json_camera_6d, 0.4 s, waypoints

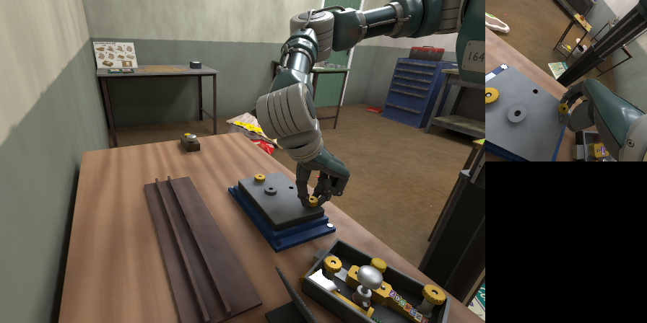R 141 77 530, -5 89 45, 88 -17 44, 16, tips 14 32 124, 24 64 125, 6 62 124, -10 40 62, -21 40 56. Base. Camera 361, 4 -89 -45
{"arm": {"position": [0.141, 0.077, 0.530], "rotation": [-0.468, -0.415, 0.780, 0.882, -0.171, 0.438], "gripper": 0.016, "thumb": [0.014, 0.032, 0.124], "index": [0.024, 0.064, 0.125], "middle": [0.006, 0.062, 0.124], "ring": [-0.010, 0.040, 0.062], "little": [-0.021, 0.040, 0.056]}, "base": [0.000, 0.000, 0.000]}

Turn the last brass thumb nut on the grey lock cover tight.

{"arm": {"position": [0.141, 0.076, 0.531], "rotation": [0.417, -0.383, 0.824, 0.908, 0.225, -0.355], "gripper": 0.001, "thumb": [0.017, 0.055, 0.115], "index": [0.022, 0.051, 0.121], "middle": [0.006, 0.051, 0.120], "ring": [-0.010, 0.041, 0.057], "little": [-0.021, 0.041, 0.053]}, "base": [0.000, 0.000, 0.000]}
